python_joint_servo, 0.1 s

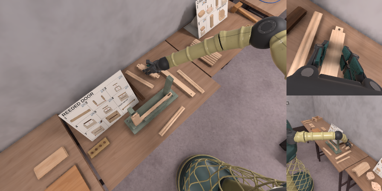R joints 92 51 45 74 59 23 65, 915 -559 50, 58 -12 -81, -15 -99 3, 44. Torso joints 775. Base. Camera 654 -15 952, 20 -34 -92, -90 -44 -3
arm.servo_j([1.600, 0.882, 0.785, 1.298, 1.029, 0.401, 1.137])
arm.gripper.move(0.044)
torso.move(0.775)
base.move(0.000, 0.000, 0.000)

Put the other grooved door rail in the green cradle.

arm.servo_j([1.714, 0.826, 0.681, 1.325, 1.267, 0.491, 0.814])
arm.gripper.move(0.035)
